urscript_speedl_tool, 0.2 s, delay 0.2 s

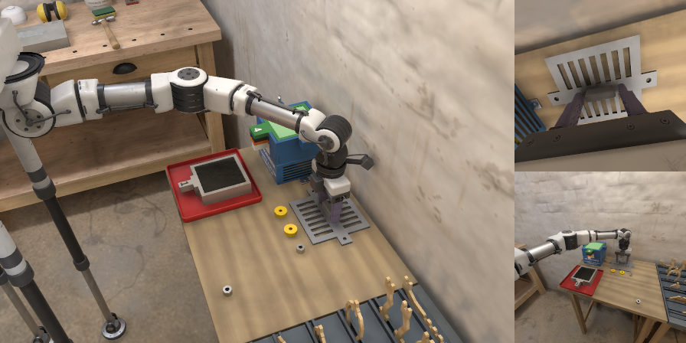R 128 838 832, 0 100 0, 33 0 -94, 64. Base. Camera 865, -4 65 76, 100 6 0

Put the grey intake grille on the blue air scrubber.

speedl(in_tool([0.000, 0.000, 0.000, 0.00, 0.00, 0.00]), a=5)
rq_move(170)
set_base([0.000, 0.000, 0.00])
